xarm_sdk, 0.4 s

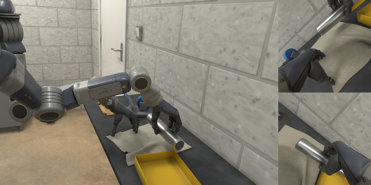R 610 -108 94, 0 0 -100, 100 5 0, 35, tips 14 20 124, 21 70 125, 4 71 125, -12 72 121, -28 70 109. L 511 54 16, 0 0 -100, -100 -4 0, 87, tips 18 5 125, 22 -98 126, 5 -96 125, -13 -96 122, -28 -96 106. Base. Camera 258 -754 483, 34 88 -32, 94 -34 5
right.set_servo_cartesian([609.8, -107.7, 93.9, -179.8, 0.2, 93.0])
right.set_gripper_position(312)
right.move_thumb(14.5, 20.2, 124.1)
right.move_index(21.1, 70.0, 125.4)
right.move_middle(4.0, 70.9, 124.8)
right.move_ring(-12.5, 72.1, 121.2)
right.move_little(-28.0, 70.1, 109.4)
left.set_servo_cartesian([510.7, 53.7, 15.9, 179.9, -0.2, -87.8])
left.set_gripper_position(768)
left.move_thumb(17.8, 5.2, 125.0)
left.move_index(21.5, -97.5, 126.0)
left.move_middle(4.7, -95.5, 124.8)
left.move_ring(-12.6, -95.9, 121.9)
left.move_little(-27.6, -96.2, 106.3)
base.move(0.0, 0.0, 0.0)

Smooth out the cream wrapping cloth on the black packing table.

right.set_servo_cartesian([610.1, -106.8, 95.5, -179.8, 0.3, 93.0])
right.set_gripper_position(183)
right.move_thumb(13.4, 46.4, 116.4)
right.move_index(20.1, 55.3, 121.6)
right.move_middle(4.2, 64.5, 123.0)
right.move_ring(-12.3, 70.1, 120.9)
right.move_little(-27.5, 68.0, 109.3)
left.set_servo_cartesian([515.6, 81.3, 10.8, 179.2, 0.0, -94.3])
left.set_gripper_position(849)
left.move_thumb(14.8, 9.2, 124.0)
left.move_index(21.0, -105.1, 124.4)
left.move_middle(3.8, -106.5, 125.5)
left.move_ring(-12.6, -104.4, 122.0)
left.move_little(-27.6, -102.2, 103.3)
base.move(0.0, 0.1, 0.0)
